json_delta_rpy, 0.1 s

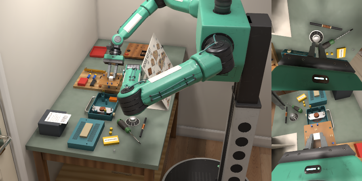R 597 -161 132, 7 70 -71, 99 -11 0, 23. L 447 74 104, 0 0 -100, 11 99 0, 13. Base. Camera 278 1639 1245, 8 -83 -55, -99 -10 0

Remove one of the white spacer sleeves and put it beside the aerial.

{"right": {"grip": 0.00}, "left": {"position": {"x": -20.4, "y": 9.4, "z": -0.5}, "grip": 0.00}}
